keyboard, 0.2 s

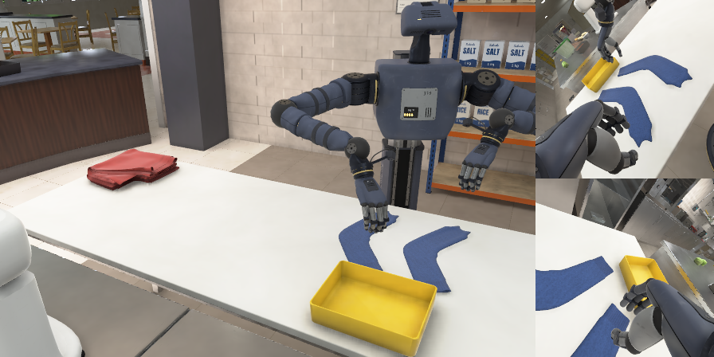R 288 664 1149, 0 100 0, 27 0 -96, 38, tips 15 20 124, 21 73 125, 4 73 125, -12 73 122, -28 76 109. L 630 632 1330, 0 100 0, 80 0 60, 37, tips 14 -21 125, 21 -73 126, 4 -73 125, -13 -74 121, -27 -75 109. Base. Camera 783, -1 41 91, 100 4 0

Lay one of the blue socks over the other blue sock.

R> a6 f9 s8 e2 x1 L> a39 f8 w4
